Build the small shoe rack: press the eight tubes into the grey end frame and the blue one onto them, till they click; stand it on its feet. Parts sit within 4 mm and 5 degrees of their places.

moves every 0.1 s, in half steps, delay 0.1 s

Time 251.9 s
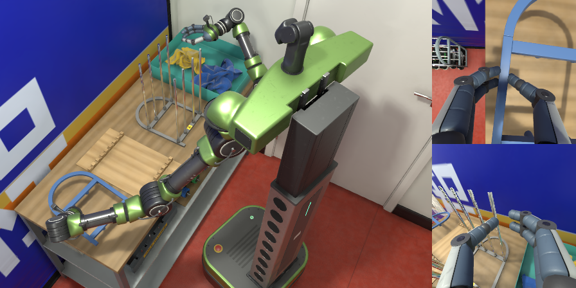C553 R478822638403524502502500600017t500482646i512516647m488516647e570850589 L369899449468590528556494583009t500512644i512487646m488486646e459844445

hold
R504494500 L504494498
R504484500e498484501 L504482498e498484501
R504466500e498466501 L502466499e498466501
R504448498e498450501 L503446501e498450501
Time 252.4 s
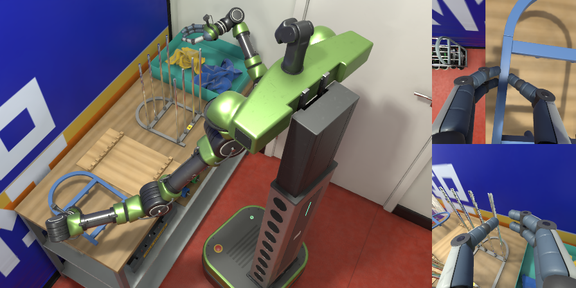C553 R478821638403524502502500600017t500482646i512516647m488516647e570850590 L369898448468590528556494583009t500512644i512487646m488486646e459844445

R504434498e497440503 L503432501e498442501
R504430498e497438503 L504428500e498440501
R504434500e497438503 L504434500e498440501
R503440501e499440503 L504436500e498440501
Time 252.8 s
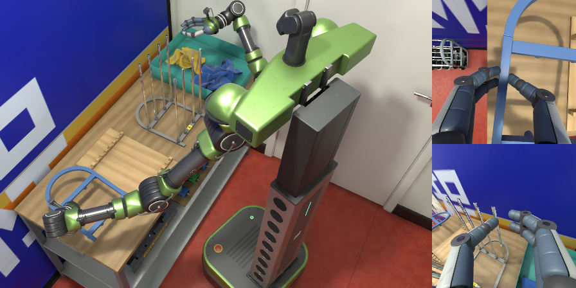C553 R478811638403524502502500600017t500482646i512516647m488516647e570841590 L369888449468590528556494583009t500512644i512487646m488486646e459836445

R503442501e498440501 L502440499e498440501
R503442501e498442501 L502438499e498440501
R504442498e498442501 L502440499e496440500
R504448498e499444498 L504446500t500466478i500531482m500531483e498442501
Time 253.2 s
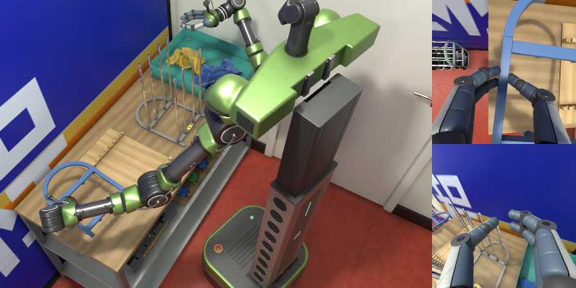C553 R478802638403524502502500600017t500482646i512516647m488516647e570832590 L369879449468590528556494583009t500512644i512487646m488486646e459827445

R504460498e502450495 L504458500e496444502
R504476500
hold
hold
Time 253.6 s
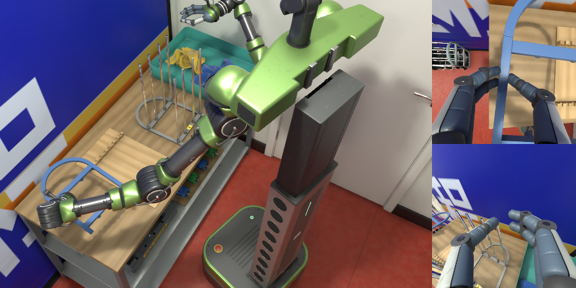C553 R478796638403524502502500600017t500482646i512516647m488516647e570824589 L369873448468590528556494583009t500513644i512487646m488486646e459819445

hold
L500486515498496501500
L499474533498490501500
L501456563497482503500
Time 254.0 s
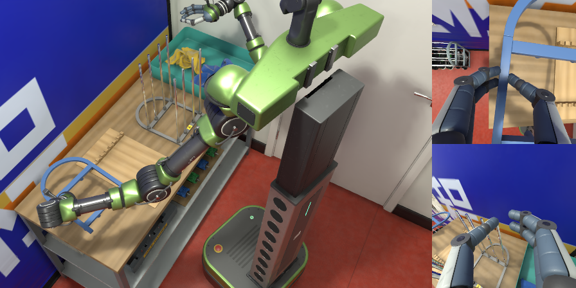C553 R478796638403524502502500600017t500482646i512516647m488516647e570824589 L369873449468591528555494583009t500513644i512487646m488486646e459818445

L505438587497476503500
L515424607497474503500
L524412616497476503500
L532408619499482503500
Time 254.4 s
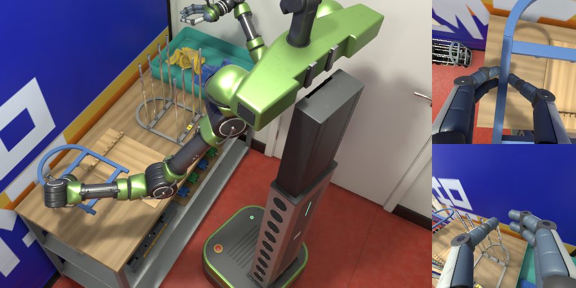C553 R478796638403524502502500600017t500482646i512516647m488516647e570824589 L369864463463591521545497589009t500513644i512487646m488486646e465824451

L537404617499486503500
L543402614498490501500
L546400611498492501500
L547398608
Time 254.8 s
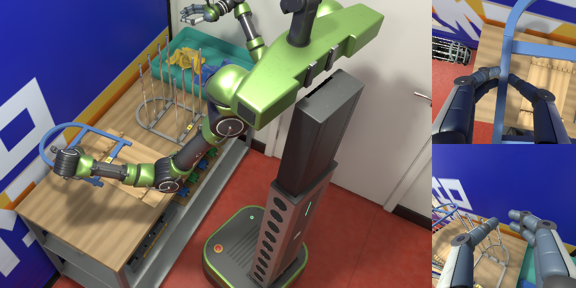C553 R478796638403524502502500600017t500482646i512516647m488516647e570824589 L374849481461590516537499593009t500513644i512487646m488486646e470828460

L545396605500494500500
L547394604502494499500
L548394601505494496500t500467479
L554396601507494495500
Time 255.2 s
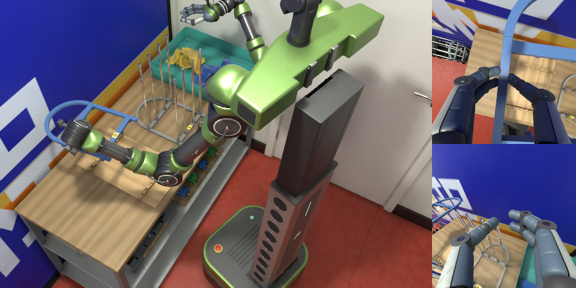C553 R478796638403524502502500600017t500482646i512516647m488516647e570824589 L381833498460591514534500594009t500513644i512487646m488486646e471828467

L557400602508494494500
L561404602511494495500
L567410604511494495500
L574418605509496496500
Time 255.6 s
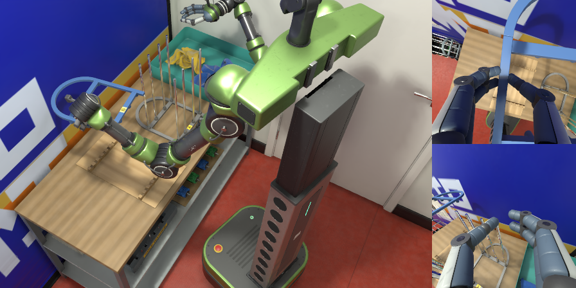C553 R478796638403524502502500600017t500482646i512516647m488516647e570824589 L389818514462591517530495595009t500513644i512487646m488486646e468826474

L580426609507498497500
L585438612506502499500
L588448614
L593456615503506501500
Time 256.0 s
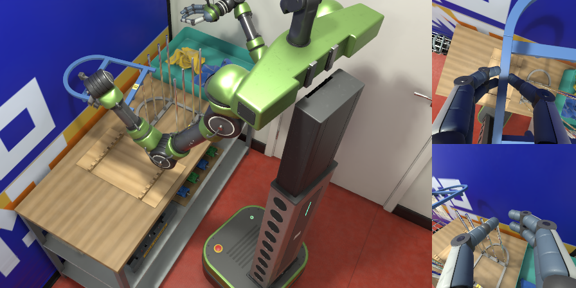C553 R478796639403524502502500600017t500482646i512516647m488516647e570824589 L401807531463591519529492595009t500513644i512487646m488486646e467824482

L595464614501508502500
L598472612497510503500
L600480611497512503500
L605486612495512504500
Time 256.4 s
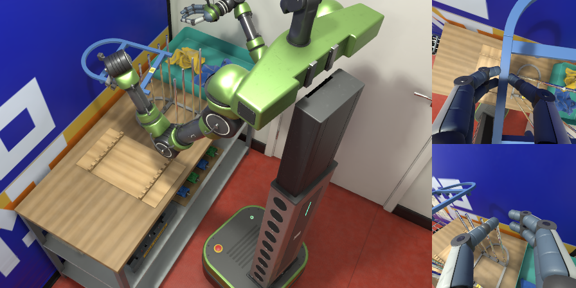C553 R478796639403524502502500600017t500482646i512516647m488516647e570824589 L416801550463591520533493594009t500513644i512487646m488486646e471823493

L606490609497514503500
L606492605497514503500
L605496598496514502500
L598506586496514502500
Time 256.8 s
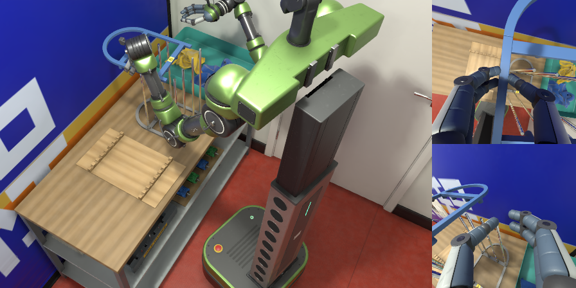C553 R478796639403524502502500600017t500482646i512516647m488516647e570824589 L432800567462590520540496592009t500513644i512487646m488486646e478823504

L585516572497512499500
L561528550
L536536528
L517530510
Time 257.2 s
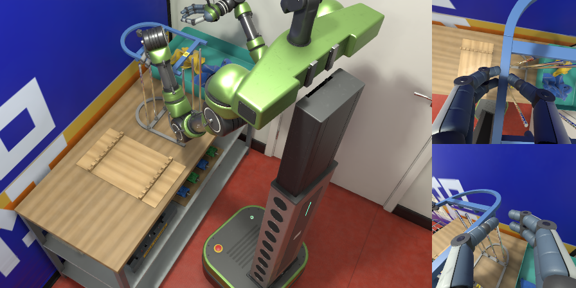C553 R478796639403524502502500600017t500482646i512516647m488516647e570824589 L445803579463591521545498589009t500513644i512487646m488486646e485823510

Lt500467480i500532482m500532482
hold
hold
hold
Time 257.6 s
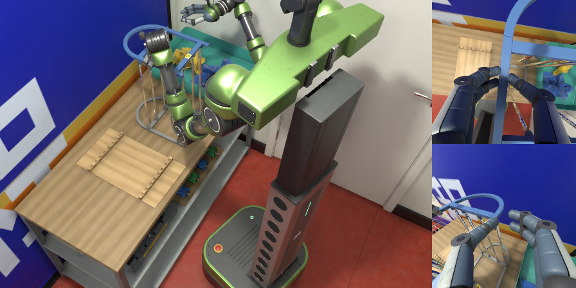C553 R478796639403524502502500600017t500482646i512516647m488516647e570824589 L446806580464591521546498589009t500513644i512487646m488486646e488824509

hold
hold
L500498496
L499500494
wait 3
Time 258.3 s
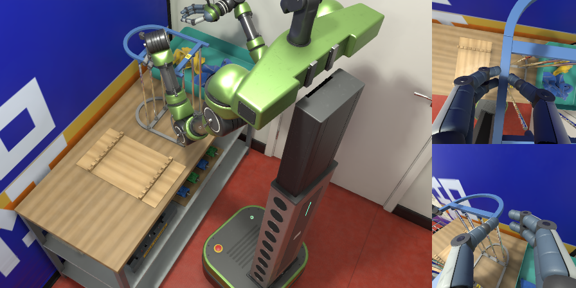C553 R478796639403524502502500600017t500482646i512516647m488516647e570824589 L446806579464591521546498589009t500513644i512487646m488486646e488825509

hold
R494500485 L498506496
R486502473 L496514495
R477506457 L496522495502500499500
R473506446 L498524494
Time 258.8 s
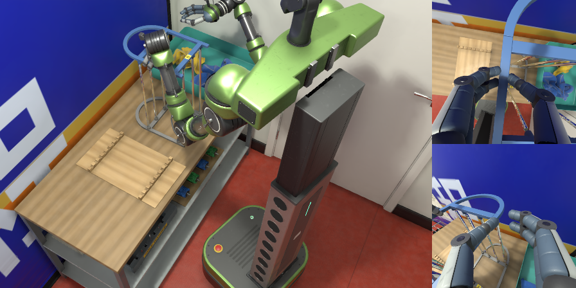C553 R477796638403524502502500600017t500482646i512516647m488516647e570824589 L446807579464591521546498589009t500513644i512487646m488486646e488825508

R470508441500498500500 L498524496
R470510441 L500522496
R470514445
R472518449
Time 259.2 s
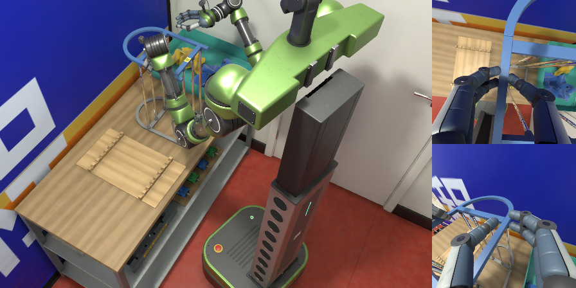C553 R473798629403524501501500600017t500482646i512516647m488516647e569827584 L445811579464591522546497589009t500513644i512487646m488486646e489827506

R478524459 L501502497
R484528468
R491532480
R497532488
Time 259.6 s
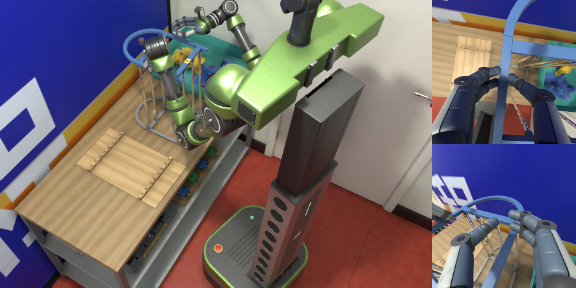C553 R469801623403524501501500600017t500482646i512516647m488516647e569829579 L445812579464591522546497589009t500513644i512487646m488486646e490827505

R499524494
hold
hold
hold
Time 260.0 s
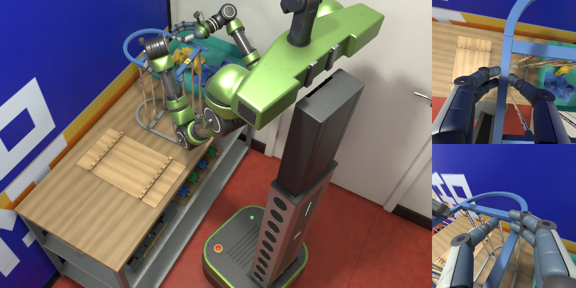C553 R468805622403524501501500600017t500482646i512516647m488516647e570830577 L445812579464591522546497589009t500513644i512487646m488486646e490827505

hold
hold
hold
R503496497
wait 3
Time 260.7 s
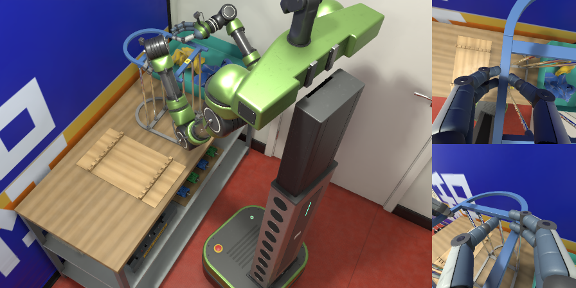C553 R468805621403524501501500600017t500482646i512516647m488516647e570830577 L445812579464591522546497589009t500513644i512487646m488486646e490827505

R501504497
R501510497 L501502497
R501516497 L501508497
R503520497 L501514497
R503522497 L501520497t500468481i500532481
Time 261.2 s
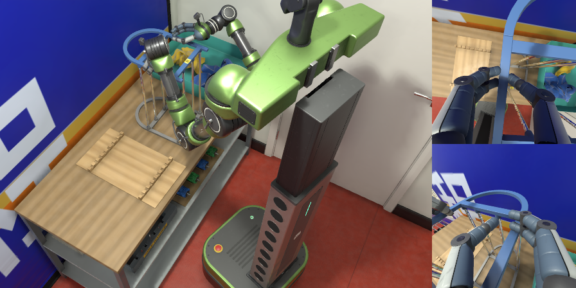C553 R468807621403524501501500600017t500482646i512516647m488516647e570830577 L445813579464591522546497589009t500513644i512487646m488486646e490827505

R504522498 L501526497500500500500
R502522499
Lt500465476i500529484m500529485
R500510500498500496500 L499514498
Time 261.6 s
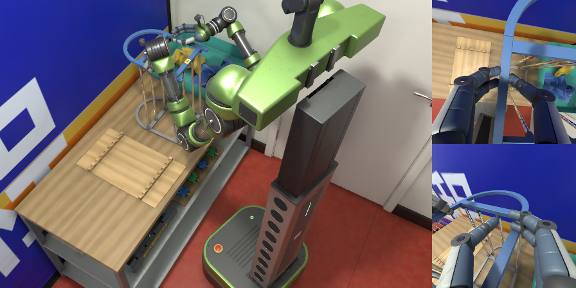C553 R468808621403522501501499600017t500482646i512516647m488518647e571831576 L445813579463590523546496589009t500513644i512488646m488487645e491828504

R500498500 L499504498
R498486501m500498499 L499498498
R498472501 L501494497
R499462498 L501490497
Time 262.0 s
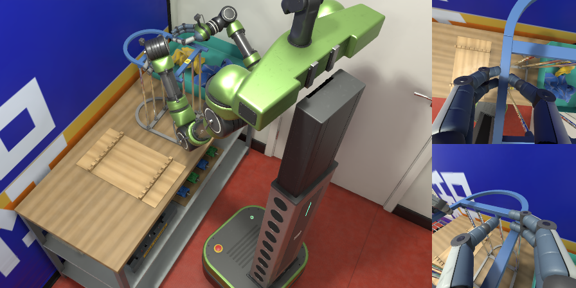C553 R468808621403524501501499600017t500482646i512516647m488516647e570831576 L445813579463590522546497589009t500513644i512487646m488486646e490828504

R502458495 L501488497
R502470495m500501500
L503488497
hold
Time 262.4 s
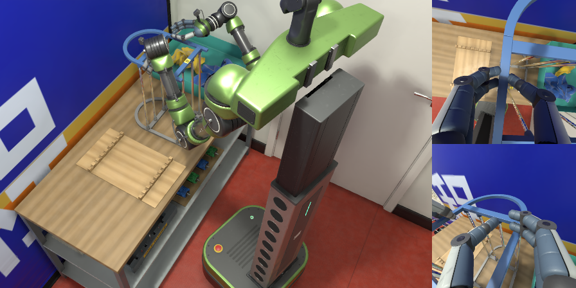C553 R468802622403524501501500600016t500482646i512516647m488516646e569830578 L445812579464591521546497589009t500513644i512487646m488486646e490827505

R503496497
hold
hold
R504500505499498503500t500496500i500504500m500503500 L501502497t500472484i500523489m500523489
R508502509500496504500 L500508496t500490496i500508497m500508497
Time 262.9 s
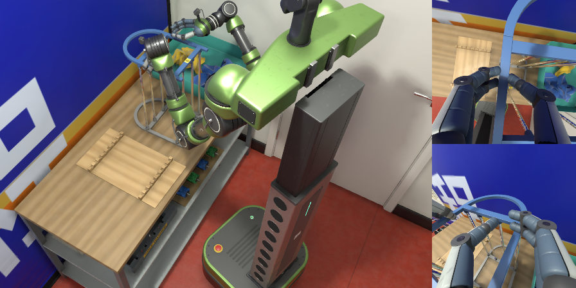C553 R468802621403524501501500600017t500482646i512516647m488517646e569829578 L445811579464591521546497589009t500513644i512487646m488486646e490827505

R512506517499494507500t500497500 Lt500501500i500499500m500499500
R514508522499492509500 Lt500502500i500498500m500498500
R517510530498490512500 Lt500503500i500497500m500497500
R521512539499490513500 L504498498t500503500i500497500m500497500
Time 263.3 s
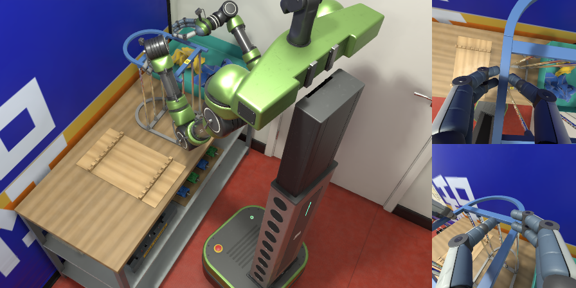C553 R469803624402521498498500600024t500479646i512520647m488519646e569829580 L445813579464591522546497589014t500515644i512485646m488484646e490828505

R524516542498488516500 L507486495t500503500
R525518544499490518500 L511470491503502501500i500497500m500498500
R526520541498490520500 L504456483511514510500t500503501i500497500m500498500
R527520538498490520500 L492448477521526519500t500503501
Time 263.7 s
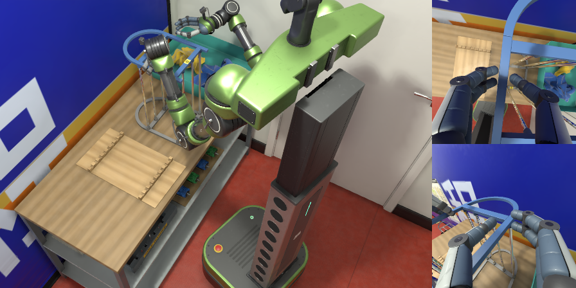C553 R473805630401513492492501600024t500479646i512520647m488520646e570827584 L445811579464590522546497589020t500518644i512482646m488481646e490827505

R524520531498490516500 L477456473531538526500
R518520523499490513500 L469466474537544530500i500499500m500499500
R513518516500492511500 L465484474540546533500t500501500
R510518509501492508500 L466496477543546534500
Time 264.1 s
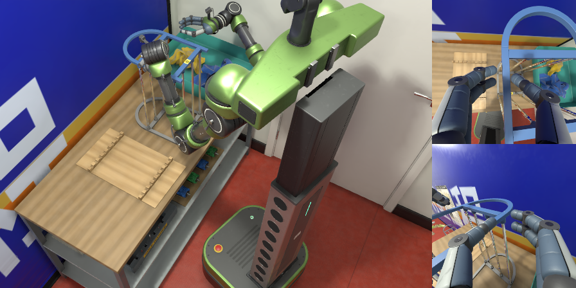C553 R476808636401503486486501599024t500479646i512520647m488520646e571825587 L443804576459582540561492579024t500521645i512480647m488480646e488829500

L469508479545546535500
R505506502 L475514478547544534500
L482518477548544536500
L485520476550542535500
